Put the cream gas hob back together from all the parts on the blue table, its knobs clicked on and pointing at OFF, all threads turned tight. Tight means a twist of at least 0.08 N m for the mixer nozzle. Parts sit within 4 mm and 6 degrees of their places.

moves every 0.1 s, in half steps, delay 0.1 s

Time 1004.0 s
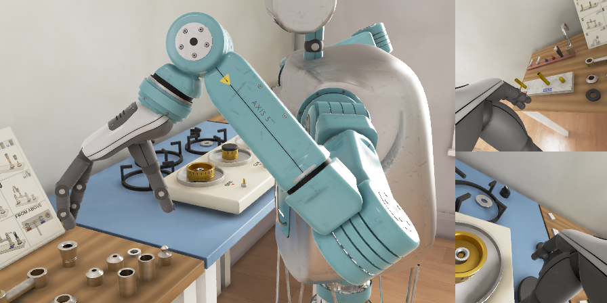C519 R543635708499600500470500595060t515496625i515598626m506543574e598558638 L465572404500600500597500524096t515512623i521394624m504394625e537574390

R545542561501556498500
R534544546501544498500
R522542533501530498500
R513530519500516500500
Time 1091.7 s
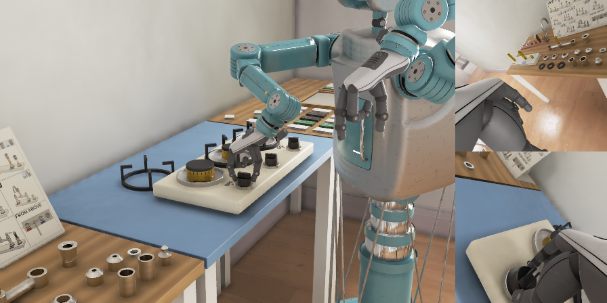C519 R509639596501600500401501515020t515522624i515570625m506543570e512572660 L557572483501600500588500548048t515497624i515410626m506457574e646515518

hold
Rt500502500i500498500
R500496500t500501500i501500500
Rt500499500i500501500
Rt500498500i500502500
Rt500497500i499502500
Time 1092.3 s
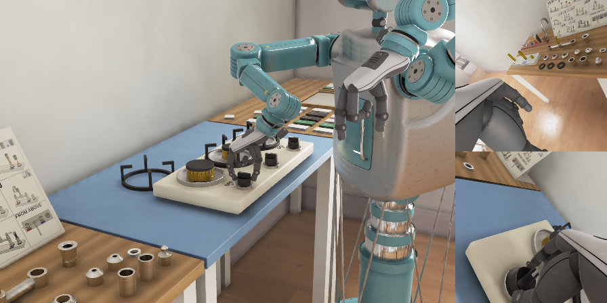C519 R508638596501600500401501515023t515520624i515572626m506543570e512572660 L557572483500600500588500548048t515497624i515410626m506457574e646515518

Rt500497500i500503500
Rt500496500i500505500m500500501
Rm500500502
Rm500500503
hold
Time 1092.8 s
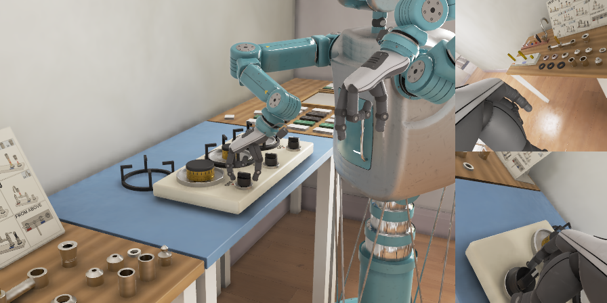C519 R508638596501600500401501515029t515516624i515577626m506543572e512572660 L557572483501600500588500548048t515497624i515410626m506457574e646515518

Rm500500502
R503498500
R503494500
R500488500
R500482500
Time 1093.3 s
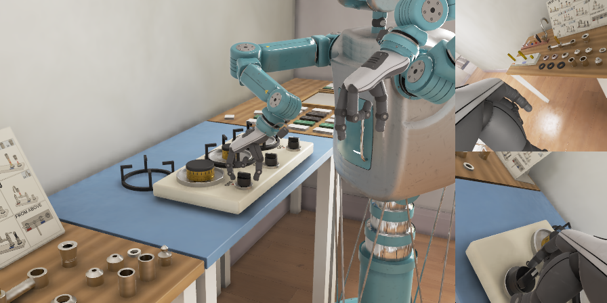C519 R509637596501600500401501514030t515516624i515578626m506543574e512571660 L557572483501600500588500548048t515497624i515410626m506457574e646515518

R500476500
R491470508500498503500
R474464520500496506500
R454464537502492510500
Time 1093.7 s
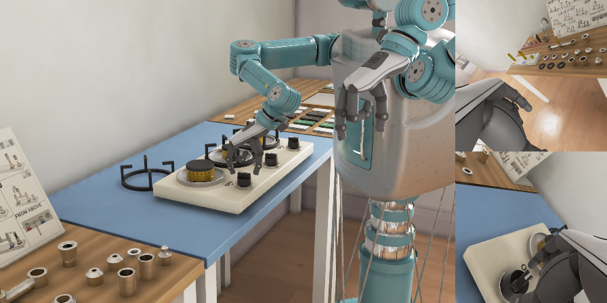C519 R508633597500600500401500514030t515516624i515578626m506543574e512569661 L557572483500600500588500548048t515497624i515410626m506457574e646515518

R434470554501486514500e490464566
R418478569503484518500
R408484579501482520500
R404488583500480521500
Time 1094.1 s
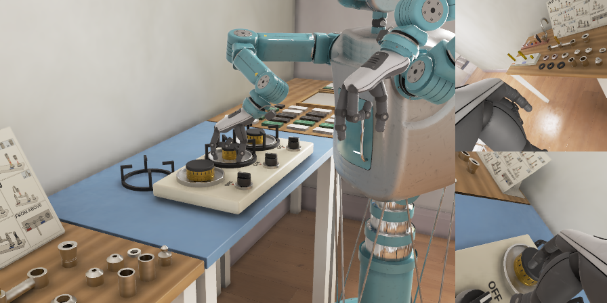C519 R495626607490600501401490505030t515516624i515578626m506543574e510562675 L557572483500600500588500548048t515497624i515410626m506457574e646515518

R401494586499480523500e512492611
R402506585499482523500e518500601
R406526580499482523500e522516593
R414538574499482520500e522528575
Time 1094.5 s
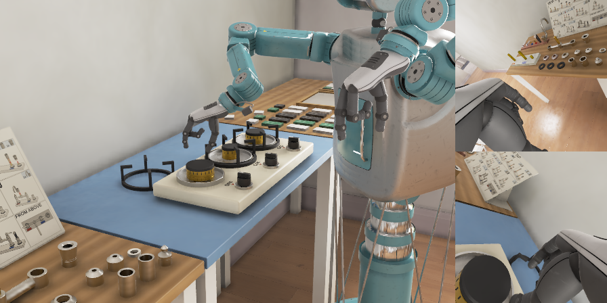C519 R474625625475597498404475492030t515516624i515578626m506543574e512561697 L557572484500600500588500548048t515497624i515410626m506457574e647515518

R424542566498484517500e521530564
R437534554495488514500e517526544
R453528541496492510500
R472516526499494507500
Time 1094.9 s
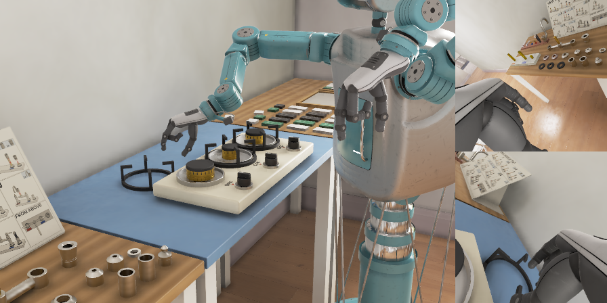C519 R456633639463592492410462481030t515516624i515578626m506543574e516567712 L557572484501600500588500548048t515497624i515410626m506457574e646515518

R488508511
hold
hold
hold
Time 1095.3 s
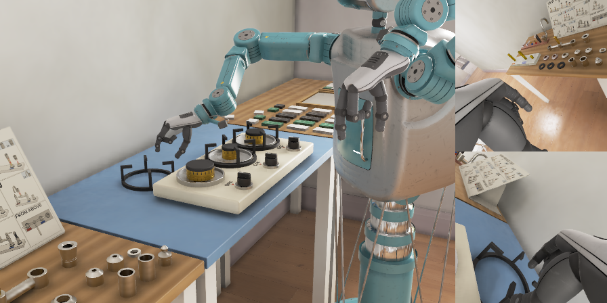C519 R453635642461592491411460479030t515516624i515578626m506543574e517568713 L557572483500600500588500548048t515497624i515410626m506457574e646515518

R500504500499502502500
R500512500
R500526500499500502500
R500536500
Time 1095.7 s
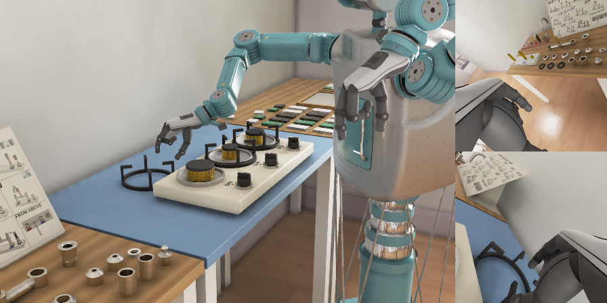C519 R453638642460591491411459480030t515516624i515578626m506543574e517570712 L557572483501600500588500548048t515497624i515410626m506457574e646515518

R501536498
R501528498
R500522500
R500514500
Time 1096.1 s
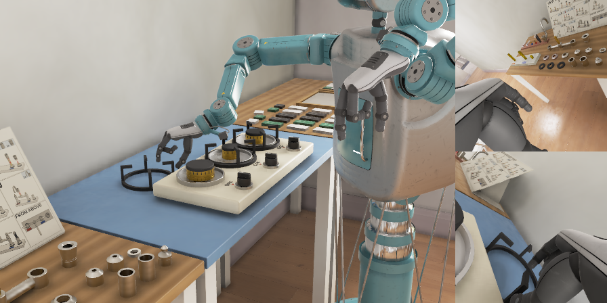C519 R453643641460591491411459480030t515516624i515578626m506543574e517574711 L557572483501600500588500548048t515497624i515410626m506457574e646515518

R500508500
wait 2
R500500500
hold
Rt500505500i500494500
hold
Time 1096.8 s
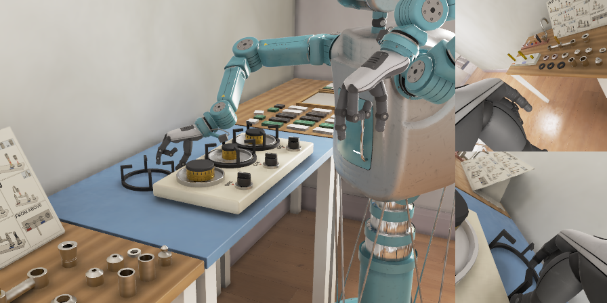C519 R453645641460591491411459480030t515516624i515577626m506543574e517575711 L557572483501600500588500548048t515497624i515410626m506457574e646515518

Rt500505500i500494500
Rt500504500i500494500
Rt500499500i500494500
Rt500504499i501494499m500500499
Rt501511498i502490497m500500497
Rt501516497i502486496
Rm500500497
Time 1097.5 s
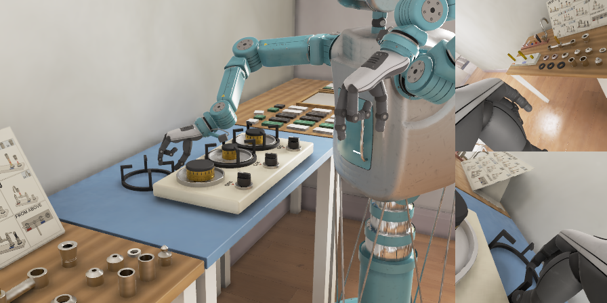C519 R453645641460591491411459480021t515521624i515570625m507543572e517575711 L557572483501600500588500548048t515497624i515410626m506457574e646515518

R500500500t501515497i502485496m500500497
Rm500500497e498494499
Rm500500497
R500496500
R500492500m500500497
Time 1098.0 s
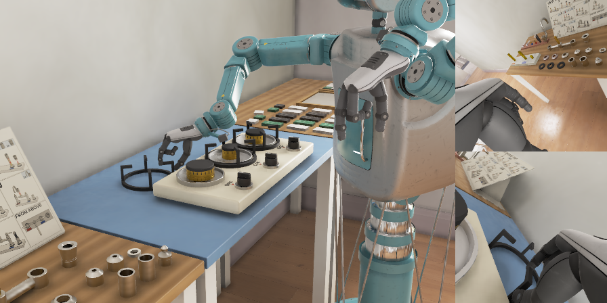C519 R453645641460591491411459480020t515522624i516570625m507543568e516575711 L557572483501600500588500548048t515497624i515410626m506457574e646515518

R500480500
R501462498499500502500m500500497
R505444497
R512428492e504458511
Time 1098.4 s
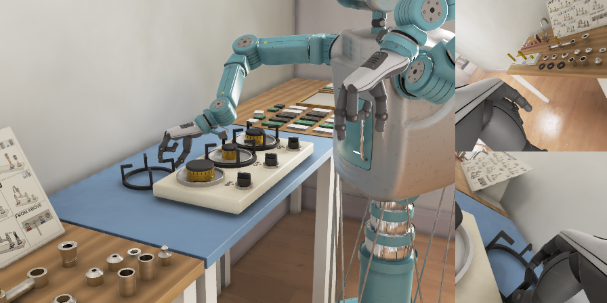C519 R453640641461591491411460480020t515521624i516570625m507544565e517571712 L557572483501600500588500548048t515497624i515410626m506457574e646515518

R527416484t502515497m500501499e505452512
R545414473500498503500e505456507
R559422466e501464496
R561434463500498503500e498468490
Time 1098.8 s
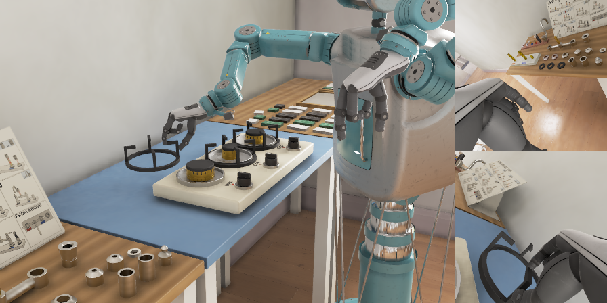C519 R459626638460591490411459479021t515521624i516570625m507544563e518564714 L557572483501600500588500548048t515497624i515410626m506457574e646515518

R568454459500498503500e493480483
R579476452499498504500e485492466
R586492447497496503500e481500452
R584502449e479506442
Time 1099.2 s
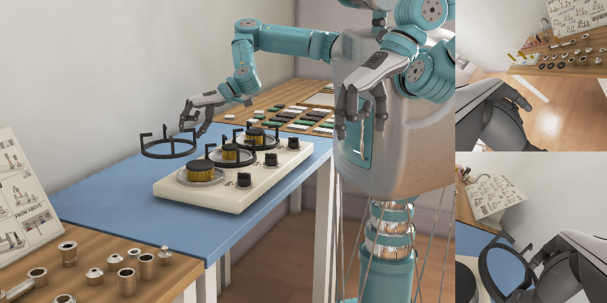C519 R473616629459591490412458478021t516521624i516570625m507544563e516559710 L557572484501600500588499548048t515497624i515410626m506457574e646515518

R573514455500498503500e479514439
R561534463500498503500e481530443
R545544473e485536453
R533542481499498502500e492536464
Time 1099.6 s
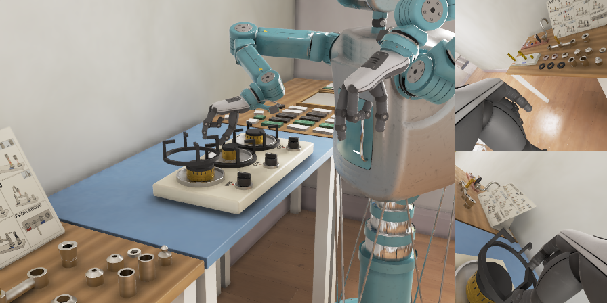C519 R489620620459590489413457477021t516521624i516570625m507544563e512563698 L557572483501600500588500548048t515497624i515410626m506457574e646515518

R520528489e496522478
R510512495e499510486
R503500500499500504500e500502494
hold
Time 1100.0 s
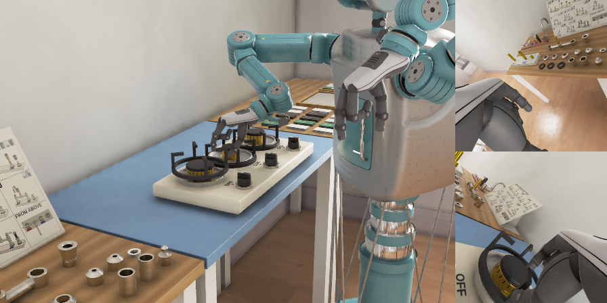C519 R494626617459590488413457476021t516521624i516570625m507544563e510568693 L557572483501600500587500548048t515497624i515410626m506457574e646515518

hold
R500506500504502501500
R498512499506506502500
R500516497506504502500
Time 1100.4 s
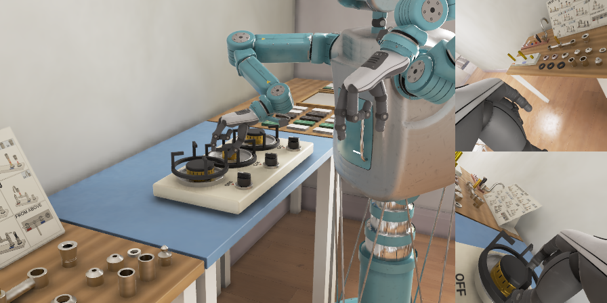C519 R494627617458590489413456476021t516521624i516570625m507544563e510568692 L557572484501600500588500548048t515497624i515410626m506457574e646515518

R501518498
R502518501
R502514501
R500510500
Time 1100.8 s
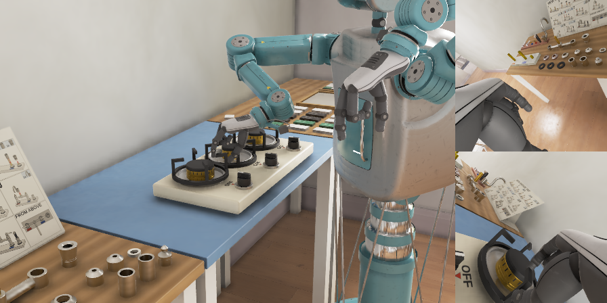C519 R494631617457590492413457476021t516521624i516570625m507544563e510571689 L557572483501600500588500548048t515497624i515410626m506457574e646515518

R500508500
hold
hold
hold
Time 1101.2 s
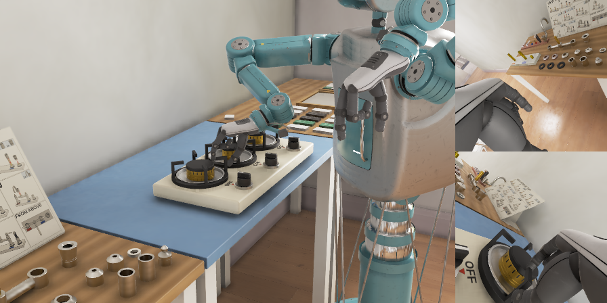C519 R493633617457590492413457477021t516521624i516570625m507544563e510572689 L557572483501600500588500548048t515497624i515410626m506457574e646515518

R500500500500500500500t501508499i501492499
Rt500501500i500499500
Rt500499500i500501500
Rt500498500i500501500
Rt500498500i500502500
Rt500497500i500502500
Rt500492500i500510500m500499504
Rt500488500i500514500m500499507
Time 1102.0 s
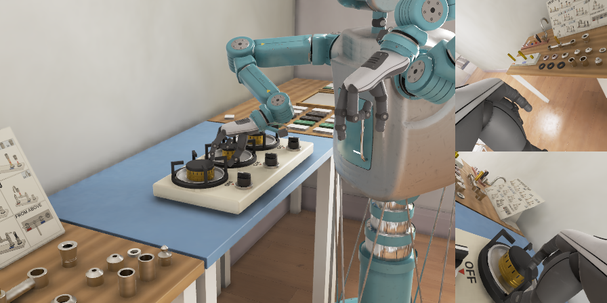C519 R493633617457590492413457477027t516517624i516574626m507544563e510572689 L557572483501600500588500548048t515497624i515410626m506457574e646515518

Rt500488500i500514500m500499507
Rm500500506
Rm500500504
hold
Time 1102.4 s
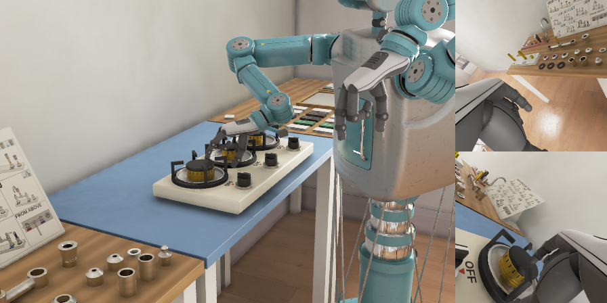C519 R493633617457590492413457477045t515505625i516588626m507543571e510572689 L557572483501600500588500548048t515497624i515410626m506457574e646515518

Rm500500502
Ri499500500
R500496500
R500492500
R500486500e500486497
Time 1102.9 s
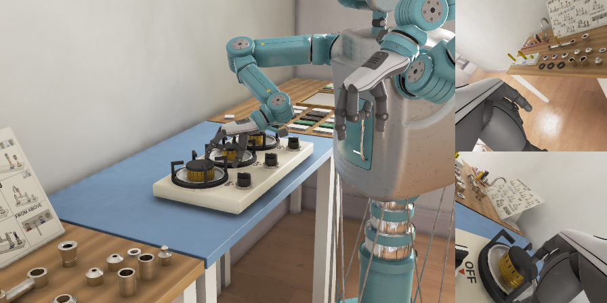C519 R493632617457590492413457476047t516504624i515589626m507543574e510572689 L557572483501600500588500548048t515497624i515410626m506457574e646515518

R500478500
R499468510500498497500
R499456528501490496500
R497452553502482491500
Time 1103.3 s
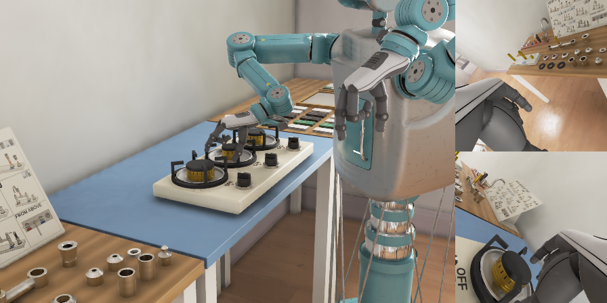C519 R493627619459591492413458475047t516504624i515589626m507543574e510568691 L557572483501600500588500548048t515497624i515410626m506457574e646515518

R495448570502476489500e544442626
R495452588505470486500e573444651
R499458605507464482500
R506462612509462481500
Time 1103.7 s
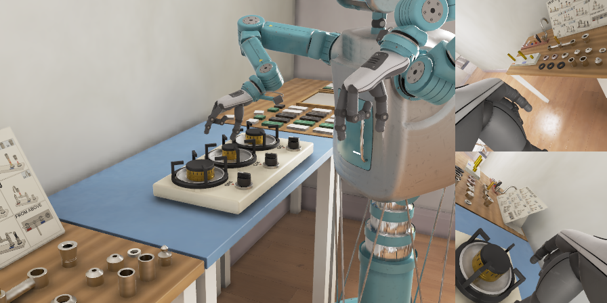C519 R493617634468594488416466458047t516504624i515589626m507543574e519558716 L557572483500600500588500548048t515497624i515410626m506457574e646515518

R511466606510462482500e632522631
R514468600509464484500e624536598 Le502494501
R517470600510464485500
R524470600512464486500
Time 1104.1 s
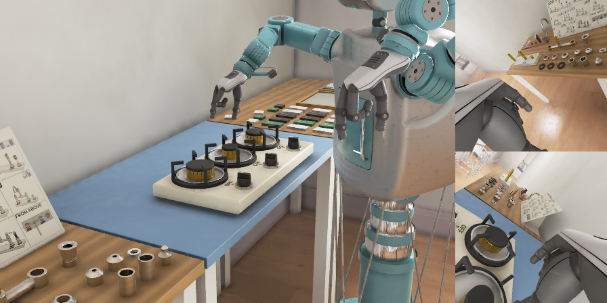C519 R496610657483598488427479435047t516504624i515589626m507543574e546560744 L557572483500600500588500548048t515497624i515410626m506457574e647515518

R531468604513464488500
R540468606515462486500
R541470599515462486500
R539476587515466489500
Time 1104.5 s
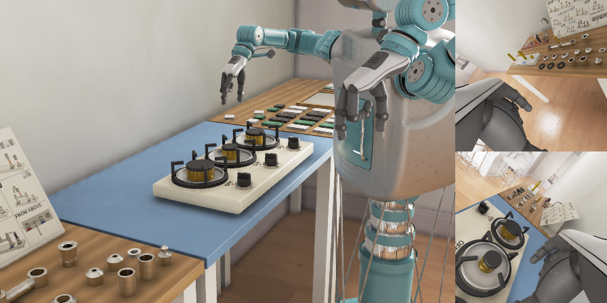C519 R503603678494600493445491417047t516504624i515589626m507543574e565571753 L557572484500600500588500548048t515497624i515410626m506457574e646515518

R532482567512474492500
R525488551511482494500
R513492530508490494500e498508499
R505498512e496506499
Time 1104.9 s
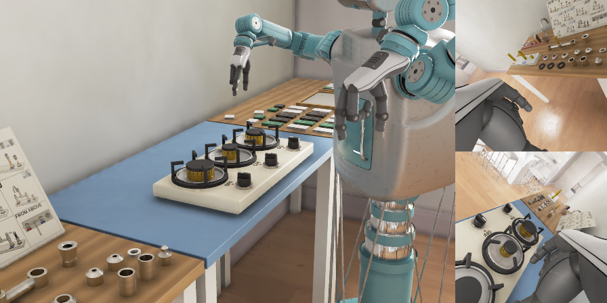C519 R509599691499600498460498409047t516504624i515589626m507543574e571575754 L557572484500600500588500548048t515497624i515410626m506457574e646515518

hold
hold
hold
hold
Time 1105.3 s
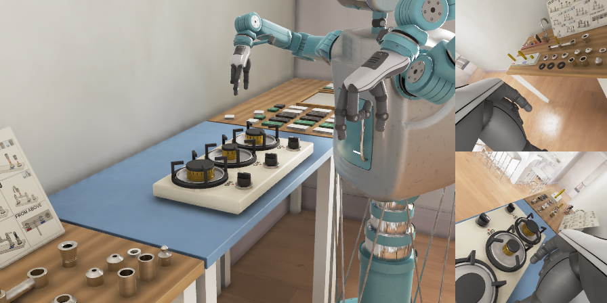C519 R509599692500600500460500408047t516504624i515589626m507543574e570576753 L557572483500600500588500548048t515497624i515410626m506457574e646515518

hold
hold
hold
hold
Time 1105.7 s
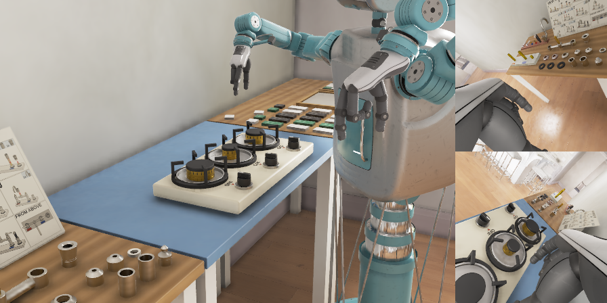C519 R509599692500600500460500408047t516504624i515589626m507543574e570576753 L557572483501600500588500548048t515497624i515410626m506457574e646515518

hold
hold
hold
hold
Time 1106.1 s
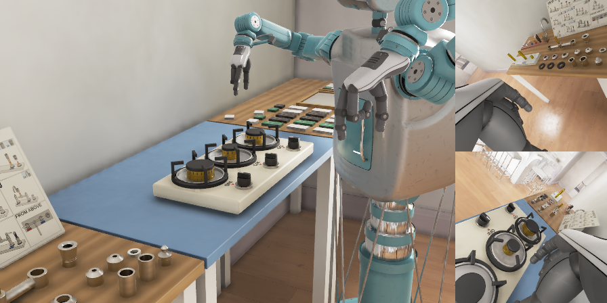C519 R509599692500600500460500408047t516504624i515589626m507543574e570576753 L557572483501600500588500548048t515497624i515410626m506457574e646515518

done
